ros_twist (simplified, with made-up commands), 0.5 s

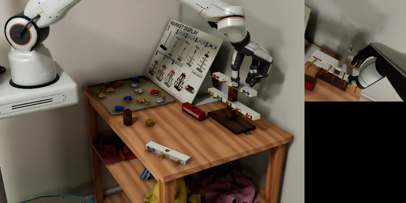R 746 -302 193, -2 16 -99, 100 2 -2, 41, tips 21 35 177, 34 98 178, 9 98 178, -14 57 93, -31 56 84. Camera -146 -1335 726, 41 81 -42, 89 -45 -1

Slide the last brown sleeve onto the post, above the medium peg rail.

twist: {linear: {x: -0.149, y: 0.026, z: 0.092}, angular: {x: 0.50, y: -0.16, z: 0.24}}
gripper: {position: 0.041}
thumb: {thumb_x: 0.000, thumb_y: 0.000, thumb_z: 0.000}
index: {index_x: 0.000, index_y: 0.000, index_z: 0.000}
middle: {middle_x: 0.000, middle_y: 0.000, middle_z: 0.000}
ring: {ring_x: 0.000, ring_y: 0.000, ring_z: 0.000}
little: {little_x: 0.001, little_y: -0.002, little_z: 0.001}
